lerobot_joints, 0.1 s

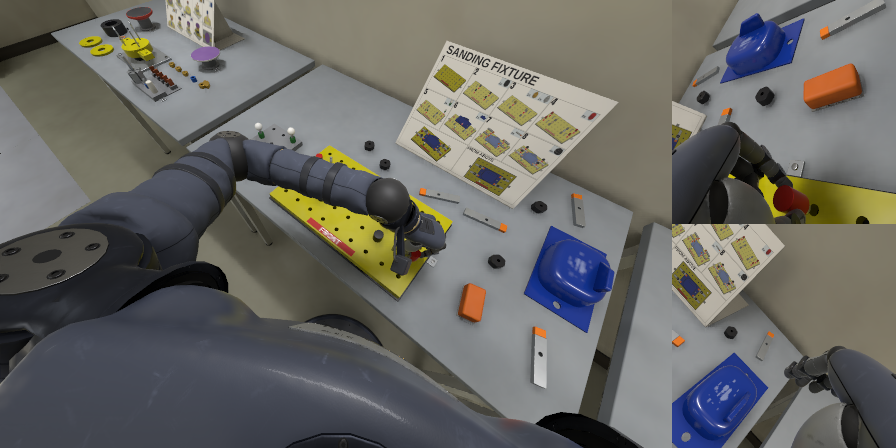R joints 82 111 -58 124 94 -73 21, 361 -468 319, 0 0 -100, 100 -8 0, 96, tips 15 -12 123, 21 106 124, 4 106 125, -13 107 122, -28 104 102. L joints 63 22 -87 119 48 -62 28, 362 -80 74, 0 0 -100, -34 94 0, 8, tips 15 -31 124, 15 -63 125, 7 -45 62, -10 -42 56, -22 -41 51. Torso joints 737. Base. Head 21 61. Camera 111 24 580, 45 17 -88, 36 -93 0
{"right_j1.pos": 81.6, "right_j2.pos": 111.4, "right_j3.pos": -58.1, "right_j4.pos": 124.0, "right_j5.pos": 93.7, "right_j6.pos": -73.1, "right_j7.pos": 20.7, "right_grip.pos": 100, "right_thumb_x.pos": 15.0, "right_thumb_y.pos": -12.1, "right_thumb_z.pos": 123.1, "right_index_x.pos": 21.1, "right_index_y.pos": 105.7, "right_index_z.pos": 124.2, "right_middle_x.pos": 4.0, "right_middle_y.pos": 106.4, "right_middle_z.pos": 125.3, "right_ring_x.pos": -12.5, "right_ring_y.pos": 106.8, "right_ring_z.pos": 121.6, "right_little_x.pos": -28.2, "right_little_y.pos": 104.4, "right_little_z.pos": 102.2, "left_j1.pos": 63.4, "left_j2.pos": 22.4, "left_j3.pos": -86.9, "left_j4.pos": 119.4, "left_j5.pos": 48.3, "left_j6.pos": -62.3, "left_j7.pos": 28.3, "left_grip.pos": 8, "left_thumb_x.pos": 15.4, "left_thumb_y.pos": -31.1, "left_thumb_z.pos": 123.6, "left_index_x.pos": 15.4, "left_index_y.pos": -62.5, "left_index_z.pos": 125.0, "left_middle_x.pos": 6.8, "left_middle_y.pos": -44.7, "left_middle_z.pos": 62.5, "left_ring_x.pos": -10.1, "left_ring_y.pos": -42.3, "left_ring_z.pos": 56.1, "left_little_x.pos": -21.9, "left_little_y.pos": -41.4, "left_little_z.pos": 51.2, "t1.pos": 736.6, "forward.pos": 0.0, "left.pos": 0.0, "turn_left.pos": 0.0, "pan.pos": 20.9, "tilt.pos": 61.2}

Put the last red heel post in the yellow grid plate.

{"right_j1.pos": 81.6, "right_j2.pos": 111.4, "right_j3.pos": -58.2, "right_j4.pos": 124.0, "right_j5.pos": 93.7, "right_j6.pos": -73.0, "right_j7.pos": 20.7, "right_grip.pos": 100, "right_thumb_x.pos": 14.9, "right_thumb_y.pos": -12.0, "right_thumb_z.pos": 123.1, "right_index_x.pos": 21.1, "right_index_y.pos": 105.6, "right_index_z.pos": 124.3, "right_middle_x.pos": 3.9, "right_middle_y.pos": 106.3, "right_middle_z.pos": 125.3, "right_ring_x.pos": -12.6, "right_ring_y.pos": 106.7, "right_ring_z.pos": 121.6, "right_little_x.pos": -28.2, "right_little_y.pos": 104.3, "right_little_z.pos": 102.2, "left_j1.pos": 62.4, "left_j2.pos": 22.6, "left_j3.pos": -87.4, "left_j4.pos": 119.1, "left_j5.pos": 47.1, "left_j6.pos": -61.4, "left_j7.pos": 28.2, "left_grip.pos": 0, "left_thumb_x.pos": 16.4, "left_thumb_y.pos": -44.8, "left_thumb_z.pos": 119.6, "left_index_x.pos": 17.7, "left_index_y.pos": -49.8, "left_index_z.pos": 120.8, "left_middle_x.pos": 6.7, "left_middle_y.pos": -44.8, "left_middle_z.pos": 62.4, "left_ring_x.pos": -10.6, "left_ring_y.pos": -41.8, "left_ring_z.pos": 56.5, "left_little_x.pos": -21.3, "left_little_y.pos": -41.0, "left_little_z.pos": 51.5, "t1.pos": 736.6, "forward.pos": 0.0, "left.pos": 0.0, "turn_left.pos": 0.0, "pan.pos": 20.9, "tilt.pos": 61.2}
